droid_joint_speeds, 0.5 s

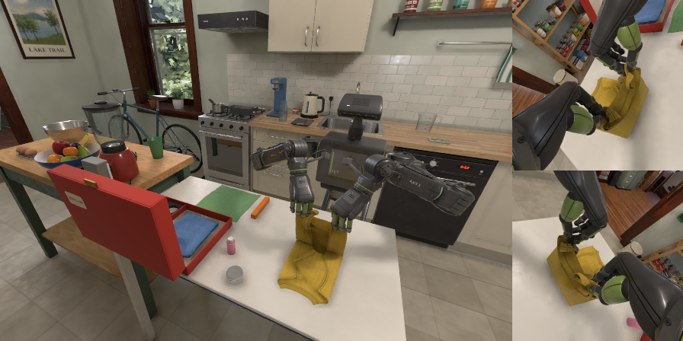R joints 89 25 -60 87 78 -90 25, 531 -51 978, -13 1 -99, 81 57 -10, 0, tips 17 40 124, 21 54 127, 3 52 126, -12 47 122, -28 49 109. L joints 95 29 -69 88 83 -84 28, 533 66 976, -13 -1 -99, -84 53 11, 0, tips 14 -40 123, 21 -49 125, 6 -51 126, -13 -47 121, -28 -49 109. Torso joints 273. Base. Camera 1182 131 1469, -77 -45 -45, -51 86 1

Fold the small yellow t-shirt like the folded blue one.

[0.00, 0.01, 0.00, 0.02, 0.00, -0.01, 0.02, 1.00, 0.000, 0.000, 0.000, 0.000, 0.000, 0.000, 0.000, 0.000, 0.000, 0.000, 0.000, 0.000, 0.000, 0.000, 0.000, 0.00, 0.00, 0.00, 0.02, 0.01, -0.01, 0.01, 1.00, 0.000, 0.000, 0.000, 0.000, 0.000, 0.000, 0.000, 0.000, 0.000, 0.000, 0.000, 0.000, 0.000, 0.000, 0.000, 0.000, 0.065, 0.000, 0.000]
